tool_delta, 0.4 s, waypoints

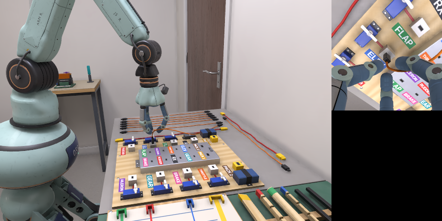R -57 290 685, 0 100 0, 46 0 -89, 16, tips 0 -14 146, 19 11 146, -11 6 146. Base. Camera 367, -1 31 95, 100 4 0

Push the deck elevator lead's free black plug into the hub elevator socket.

R500500500500500500511t500500500i513508500m500500500 B500500500
